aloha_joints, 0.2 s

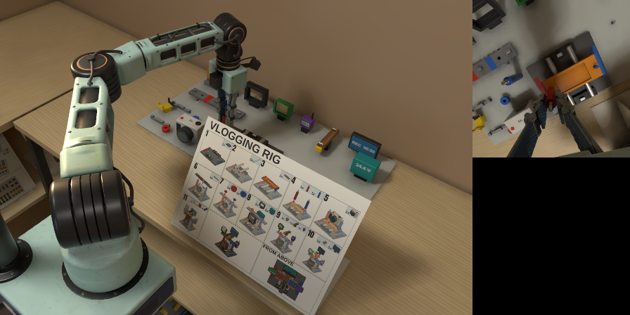R joints -54 90 -93 76 91 93 172, 608 179 115, 1 0 -100, -23 -97 0, 18. Torso joints 421. Base. Camera -199 -425 912, 60 41 -69, 61 -79 5
[-0.951, 1.575, -1.632, 1.321, 1.596, 1.621, 3.010, 0.13, 0.421, 0.000, 0.000, 0.000]

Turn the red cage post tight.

[-0.951, 1.571, -1.635, 1.322, 1.594, 1.624, 3.012, 0.24, 0.420, 0.000, 0.000, 0.000]
